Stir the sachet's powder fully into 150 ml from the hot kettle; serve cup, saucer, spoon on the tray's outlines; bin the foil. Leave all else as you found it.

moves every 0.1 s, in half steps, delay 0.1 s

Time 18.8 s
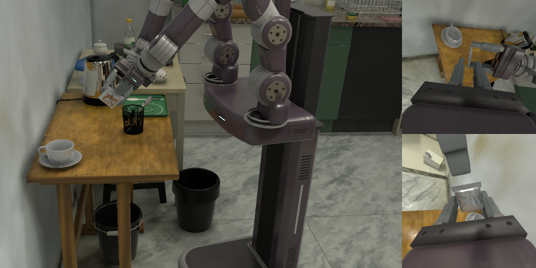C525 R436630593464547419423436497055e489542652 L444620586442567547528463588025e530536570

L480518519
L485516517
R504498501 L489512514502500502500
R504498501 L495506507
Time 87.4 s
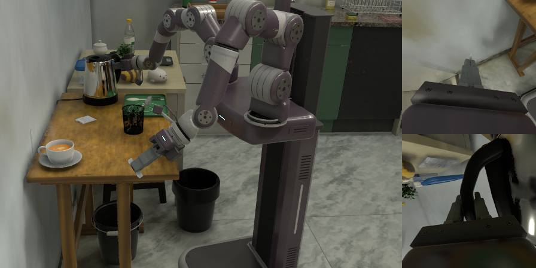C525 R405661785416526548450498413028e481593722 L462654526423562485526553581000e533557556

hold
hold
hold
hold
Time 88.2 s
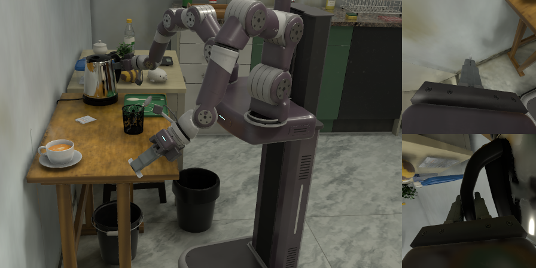C525 R405661785416526548450498413028e481593722 L462654526423562485526553581000e533557556

hold
hold
hold
hold
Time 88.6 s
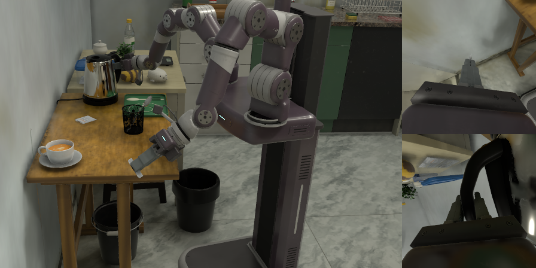C525 R405661785416526548450498413028e481593722 L462654526423562485526553581000e533557556

hold
hold
hold
hold
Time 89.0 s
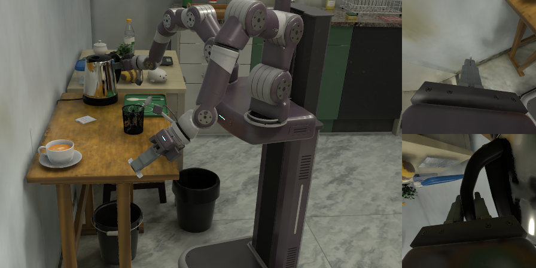C525 R405661785416526548450498413028e481593722 L462654526423562485526553581000e533557556

hold
hold
hold
hold
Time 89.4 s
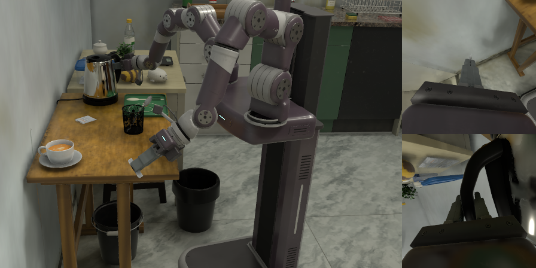C525 R405661785416526548450498413028e481593722 L462654526423562485526553581000e533557556

hold
hold
hold
hold
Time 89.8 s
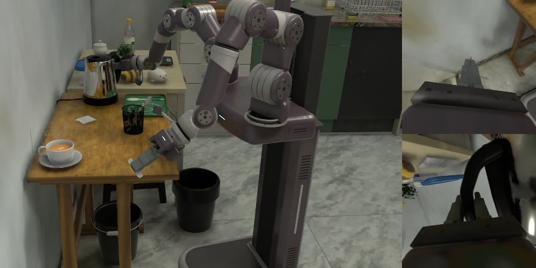C525 R405661785416526548450498413028e481593722 L462654526423562485526553581000e533557556

hold
hold
hold
hold
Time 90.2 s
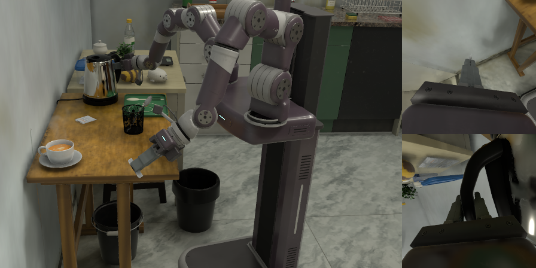C525 R405661785416526548450498413028e481593722 L462654526423562485526553581000e533557556

hold
hold
hold
hold
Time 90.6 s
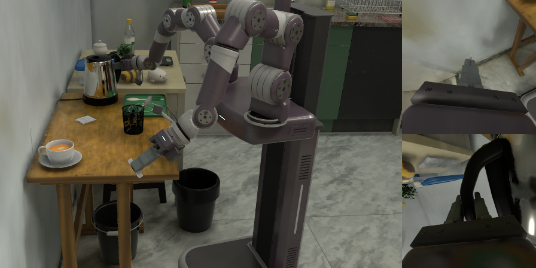C525 R405661785416526548450498413028e481593722 L462654526423562485526553581000e533557556

hold
hold
hold
hold
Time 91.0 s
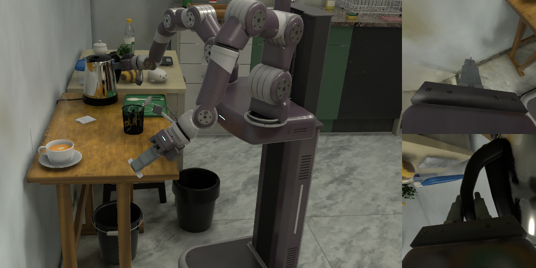C525 R405661785416526548450498414028e481593722 L462654526423562485526553581000e533557556

hold
hold
hold
hold
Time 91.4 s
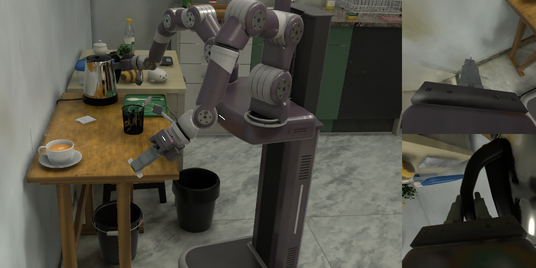C525 R405661785416526548450498414028e481593722 L462654526423562485526553581000e533557556

hold
hold
hold
hold
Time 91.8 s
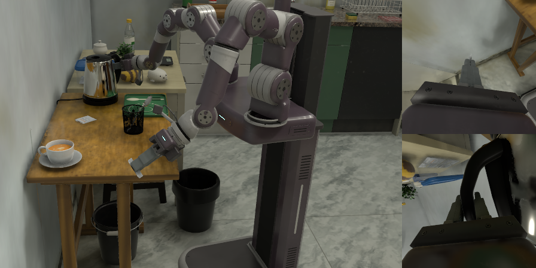C525 R405661785416526548450498414028e481593722 L462654526423562485526553581000e533557556

hold
hold
hold
hold
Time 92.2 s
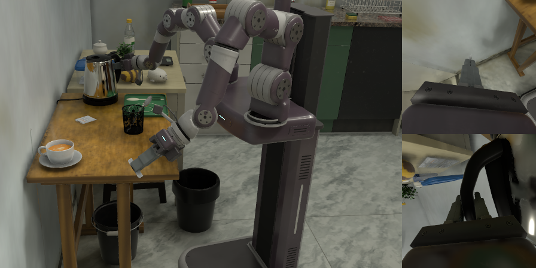C525 R405661785416526548450498413028e481593722 L462654526423562485526553581000e533557556

hold
hold
hold
hold
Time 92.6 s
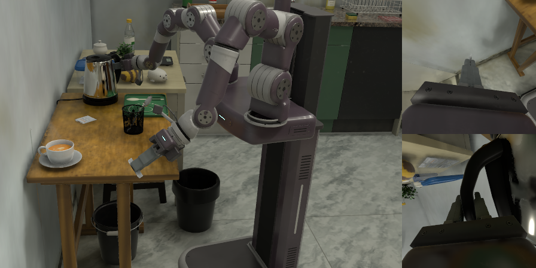C525 R405661785416526548450498414028e481593722 L462654526423562485526553581000e533557556

hold
hold
hold
hold
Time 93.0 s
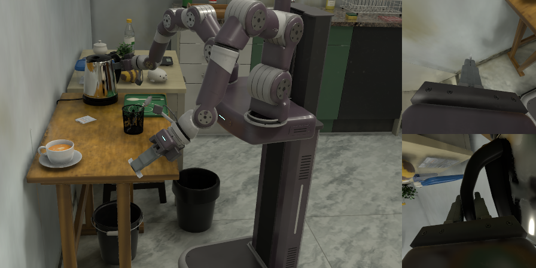C525 R405661785416526548450498414028e481593722 L462654526423562485526553581000e533557556

hold
hold
hold
hold
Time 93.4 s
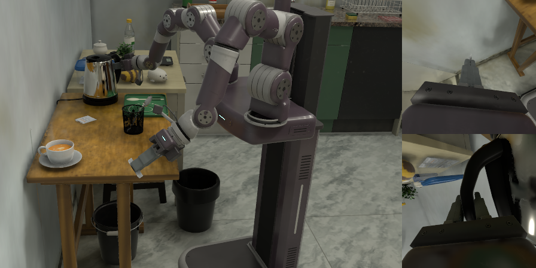C525 R405661785416526548450498414028e481593722 L462654526423562485526553581000e533557556

hold
hold
hold
hold
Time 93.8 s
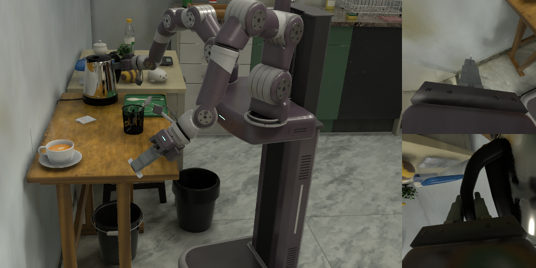C525 R405661785416526548450498414028e481593722 L462654526423562485526553581000e533557556

hold
hold
hold
hold
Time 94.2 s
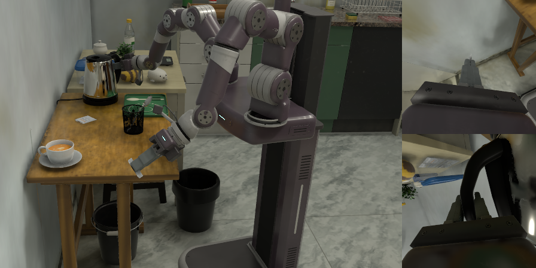C525 R405661785416526548450498414028e481593722 L462654526423562485526553581000e533557556

hold
hold
hold
hold
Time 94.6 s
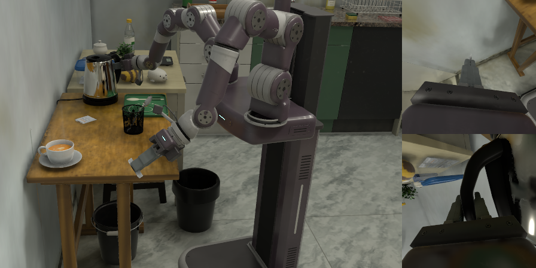C525 R405661785416526548450498414028e481593722 L462654526423562485526553581000e533557556

hold
hold
hold
hold
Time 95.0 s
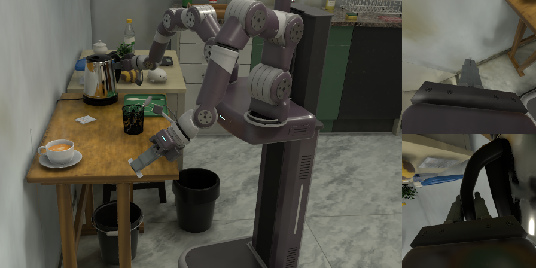C525 R405661785416526548450498414028e481593722 L462654526423562485526553581000e533557556

hold
hold
hold
hold
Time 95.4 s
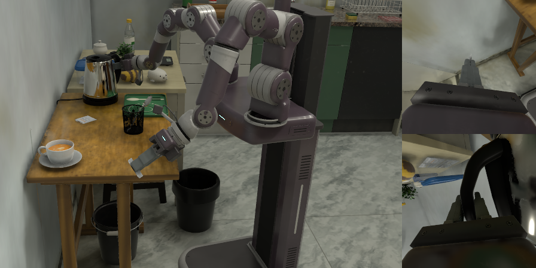C525 R405661785416526548450498414028e481593722 L462654526423562485526553581000e533557556

hold
hold
hold
hold
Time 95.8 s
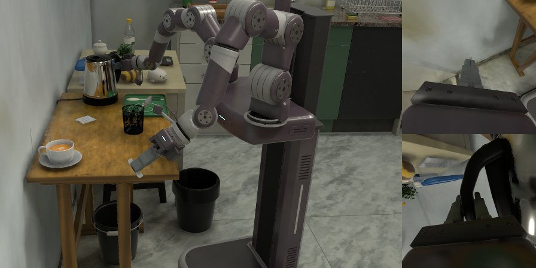C525 R405661785416526548450498414028e481593722 L462654526423562485526553581000e533557556

hold
hold
hold
hold
